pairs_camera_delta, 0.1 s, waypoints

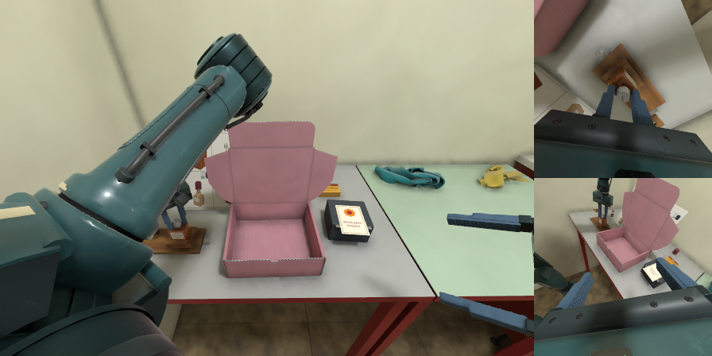R 269 113 310, -68 2 73, 43 -80 42, 110. L -257 124 615, 0 80 60, -80 36 -48, 29. Base. Head 34 36. Camera 556, 0 -80 -59

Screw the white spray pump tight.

R: position x=+0 y=+0 z=+0 | L: position x=+0 y=+0 z=+0 rotation rx=+0.3 ry=-12.9 rz=-9.8 grip=-15 | base forward=+0 left=+0 turn_left=+0.0
